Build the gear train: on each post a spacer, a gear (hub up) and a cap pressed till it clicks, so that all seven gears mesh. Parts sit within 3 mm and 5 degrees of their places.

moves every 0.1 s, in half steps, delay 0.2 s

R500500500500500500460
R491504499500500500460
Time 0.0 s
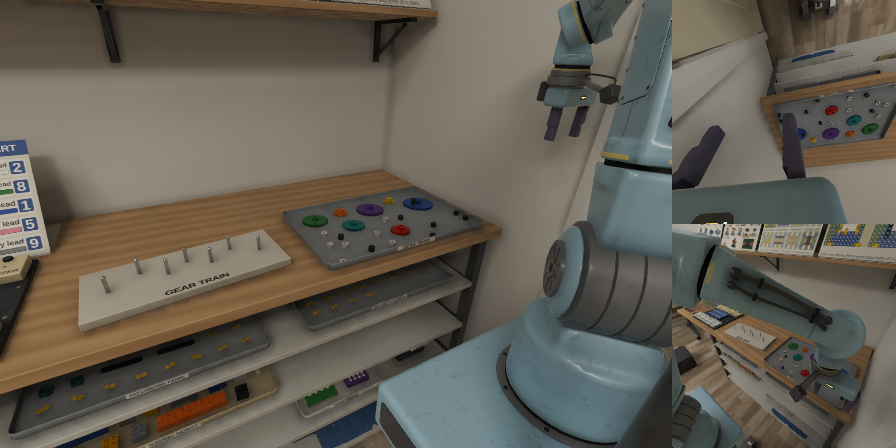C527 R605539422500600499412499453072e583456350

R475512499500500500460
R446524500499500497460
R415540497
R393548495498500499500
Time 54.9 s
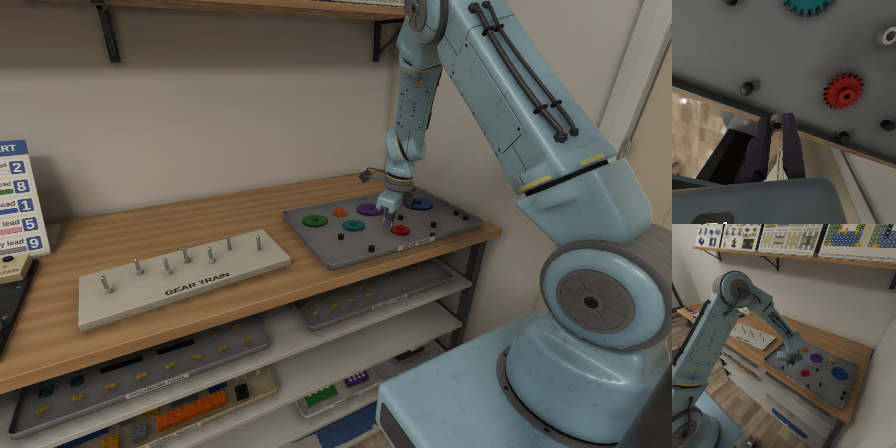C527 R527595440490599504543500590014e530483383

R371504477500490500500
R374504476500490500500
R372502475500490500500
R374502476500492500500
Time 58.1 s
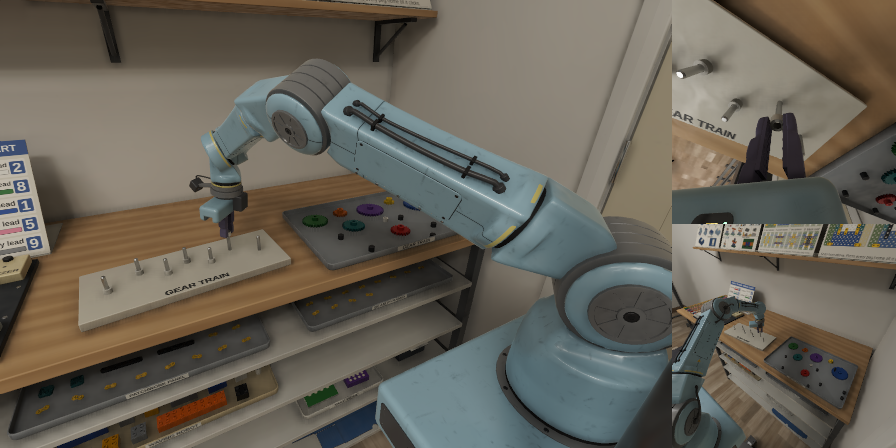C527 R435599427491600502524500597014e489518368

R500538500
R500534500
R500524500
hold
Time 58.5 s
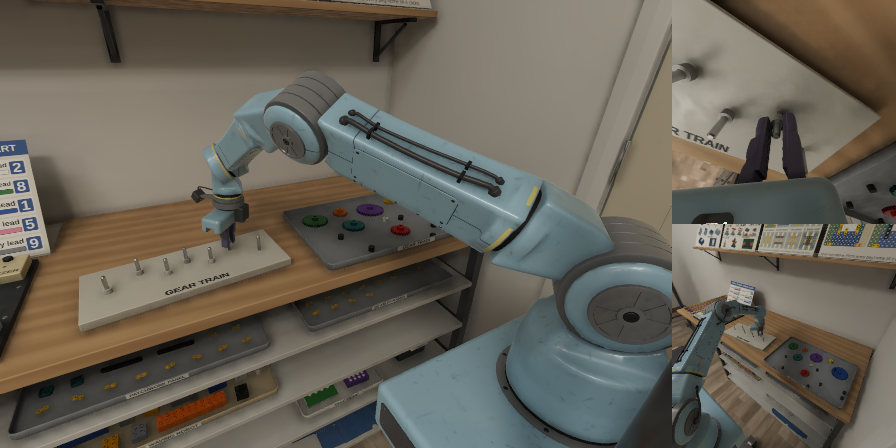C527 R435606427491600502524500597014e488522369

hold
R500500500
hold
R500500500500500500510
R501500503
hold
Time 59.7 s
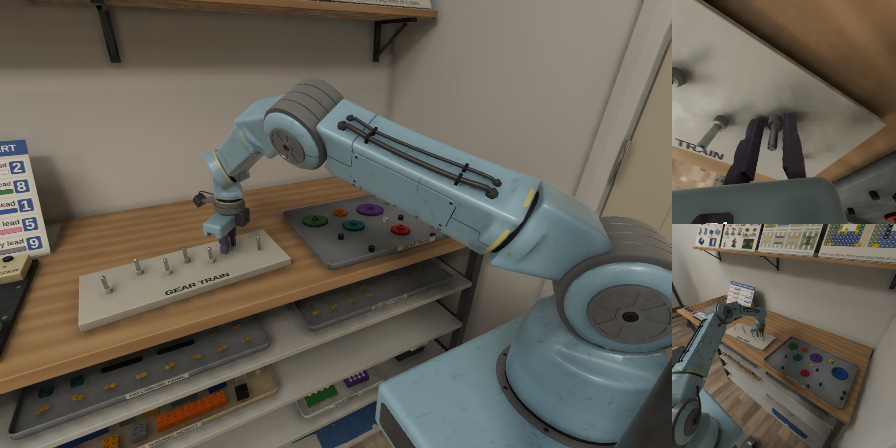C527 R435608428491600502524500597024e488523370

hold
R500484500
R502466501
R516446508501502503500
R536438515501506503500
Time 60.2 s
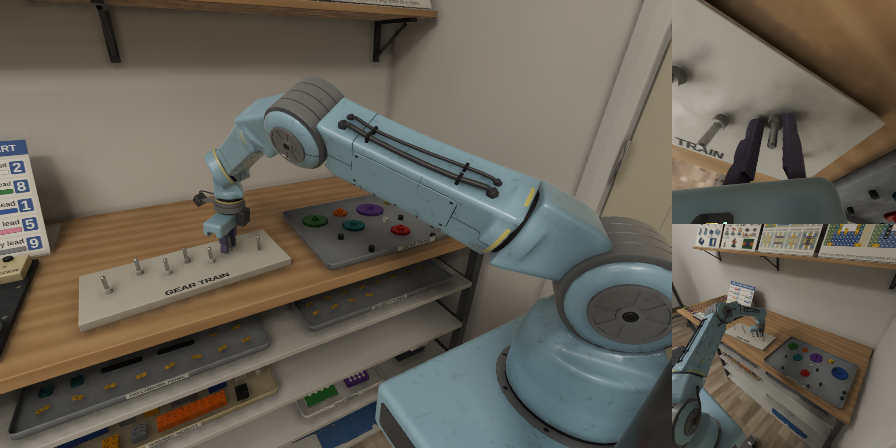C527 R435605428491600502524500597024e489520369

R566452531501512503500
R590476541502518504500
R605492550501520506500
R610496551501522506500
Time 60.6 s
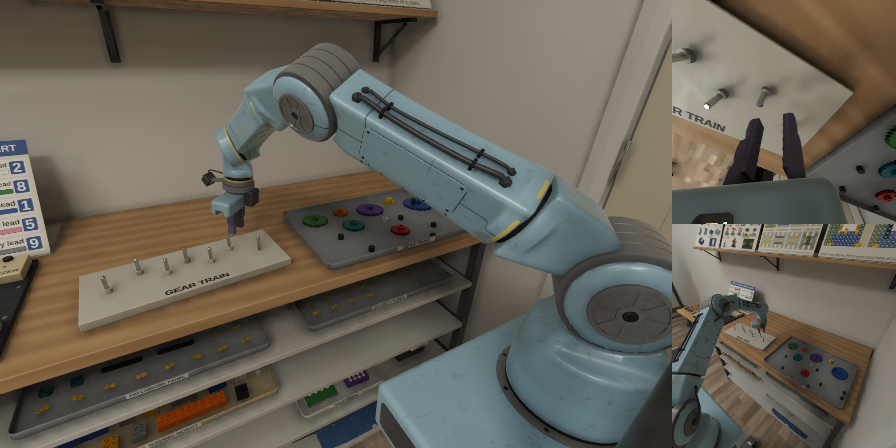C527 R446595433489599504530500595024e495508370

R613502553501522506500
R611500549503522507500
R614500551504522505500
R611500552502522504500e555474541
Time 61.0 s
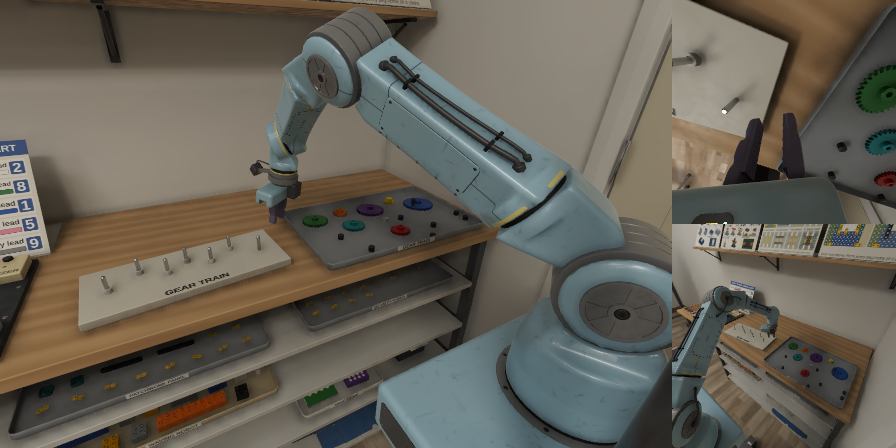C527 R469594444485599507545500589024e505499377

R613500553502522504500
R611500552504520505500
R610500551504520505500
R613500553504522505500
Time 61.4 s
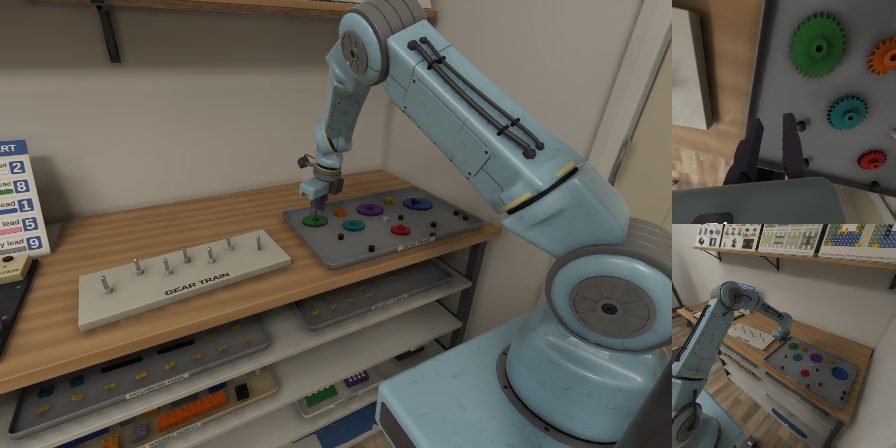C527 R494594455483598512560500580024e517494385

R613500553504522505500
R611500552505522503500
R606504549505520503500
R601510546505518503500
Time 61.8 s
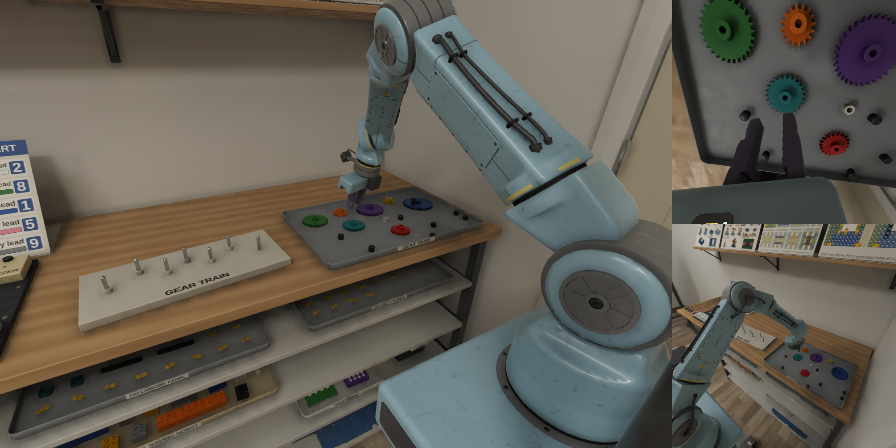C527 R518594466482597518572500570024e530493394

R571528534503514502500
R545544523502510501500
R520542510
R508530502
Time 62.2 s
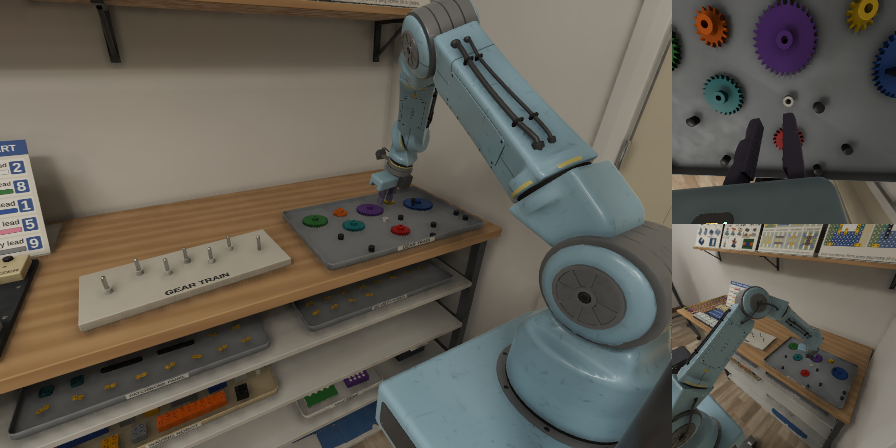C527 R537598475482596523580500560024e538498402

R500514500
hold
hold
hold
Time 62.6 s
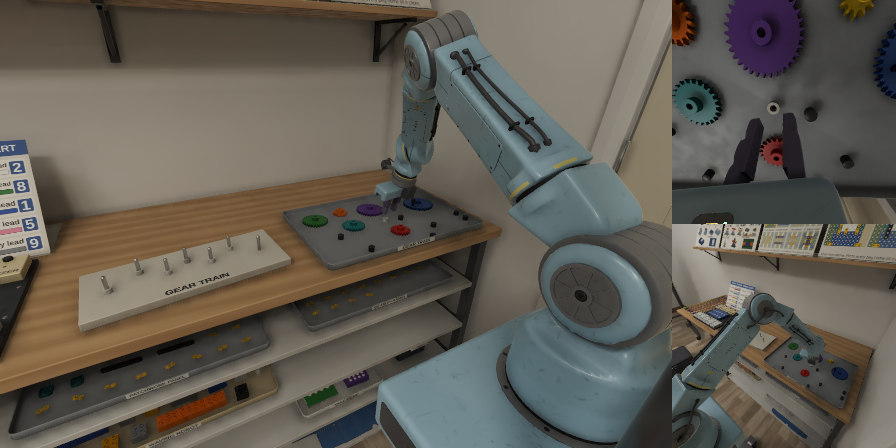C527 R538604476483596524580500560024e539500404

R500500500
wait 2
R497508501
R493518503
R490528505
R490530505
R493526500
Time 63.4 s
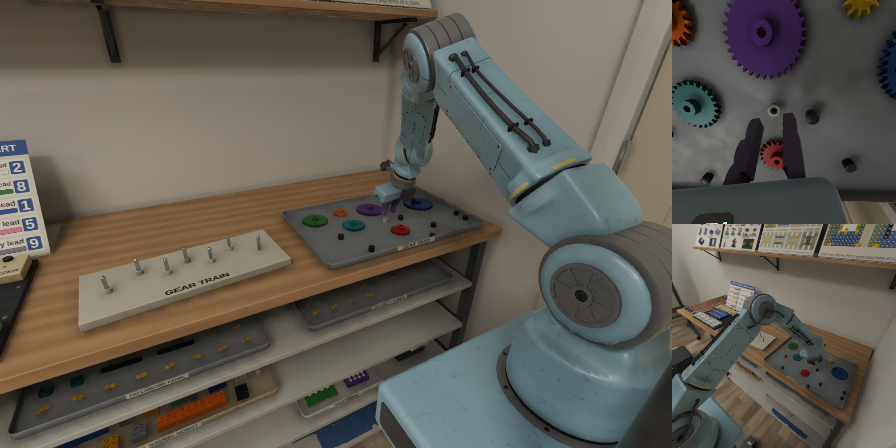C527 R538606476483596524580500560024e538502405

R498518499
R500508500
hold
R498500499
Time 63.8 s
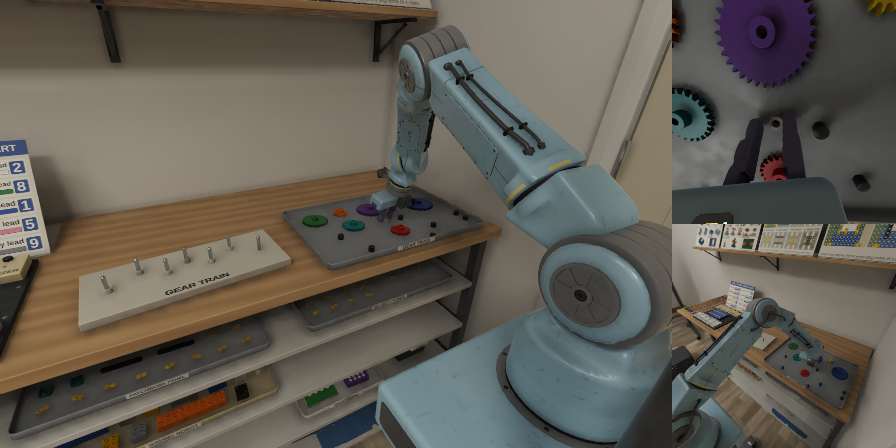C527 R536611476483596524580500560024e538505406

R498500499500500500476
hold
hold
hold
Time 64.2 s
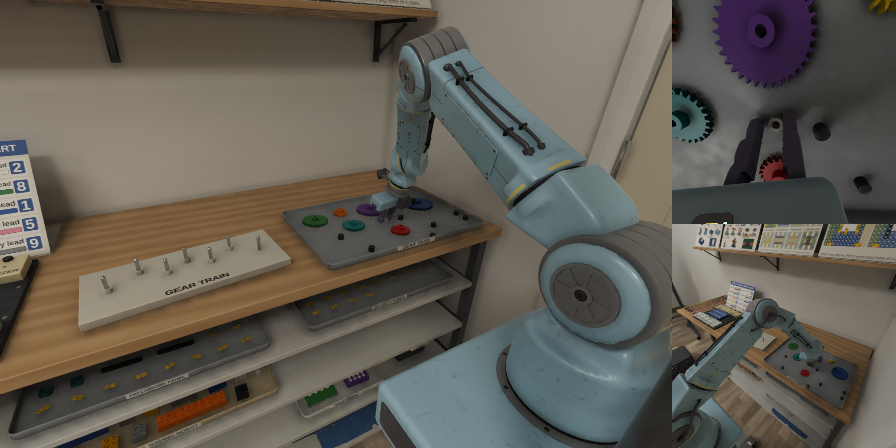C527 R536611476483596524580500560016e538505406

hold
hold
R500484500
R500464500
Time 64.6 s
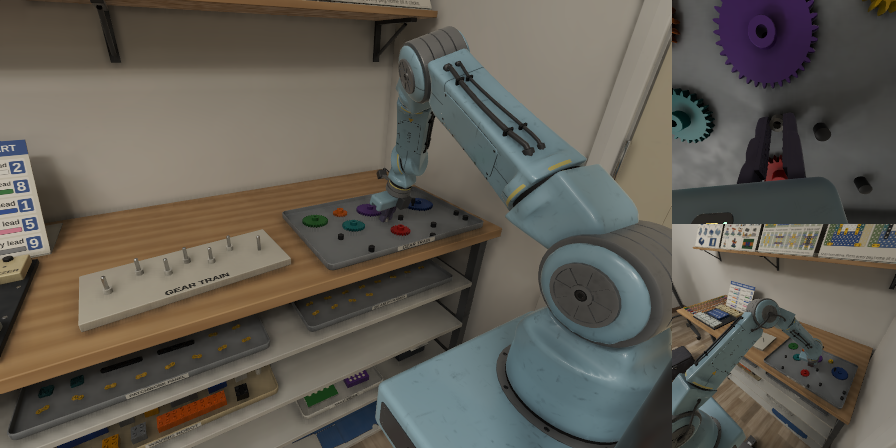C527 R536611476483596524580500560014e538505406

R494436494
R482422487500498500500
R454434472500492500500
R426460457500486500500
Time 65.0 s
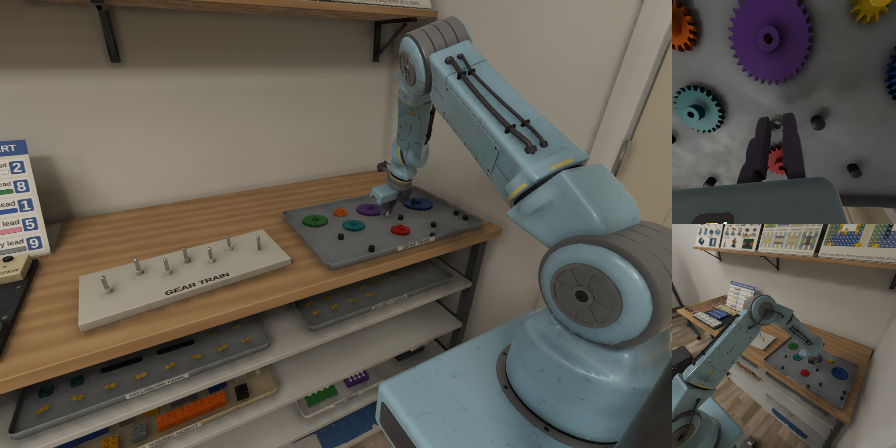C527 R535601476482596524580500560014e536497401

R406486442500482500500
R396498436500480500500
R389502432500480500500
R390502430498480499500
